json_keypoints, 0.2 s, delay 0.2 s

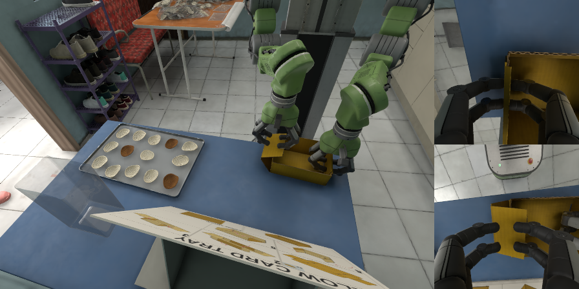R 428 -100 75, 1 0 -100, 8 100 0, 20, tips 18 -18 130, 18 18 130, -18 18 130, -18 -18 130. L 443 65 14, 1 0 -100, -7 -100 0, 2, tips 18 9 126, 18 -10 127, -18 -10 127, -18 9 126. Base. Camera 901 -126 555, -65 -21 -73, -26 96 -5
{"right": {"points": [427.1, -100.3, 194.5, 426.3, -120.2, 74.5, 429.5, -80.5, 74.5], "thumb": [18.5, -17.7, 130.3], "index": [18.4, 18.2, 130.2], "middle": [-18.4, 18.5, 130.3], "ring": [-18.4, -17.9, 130.3]}, "left": {"points": [441.7, 64.6, 133.5, 441.8, 53.3, 13.6, 443.3, 75.7, 13.5], "thumb": [17.9, 8.7, 125.7], "index": [18.4, -9.8, 127.4], "middle": [-18.4, -10.1, 127.2], "ring": [-18.4, 8.7, 125.7]}, "base": [0.0, 0.0, 0.000]}

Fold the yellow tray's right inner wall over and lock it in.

{"right": {"points": [427.6, -106.6, 175.5, 426.3, -126.6, 55.5, 429.5, -87.1, 55.4], "thumb": [18.5, -17.6, 130.3], "index": [18.4, 18.0, 130.2], "middle": [-18.4, 18.5, 130.5], "ring": [-18.4, -18.1, 130.4]}, "left": {"points": [440.5, 64.4, 123.2, 439.7, 54.5, 3.2, 441.1, 74.4, 3.2], "thumb": [18.0, 3.6, 123.6], "index": [18.4, 5.9, 118.8], "middle": [-18.4, 5.9, 118.1], "ring": [-18.4, -5.5, 119.1]}}
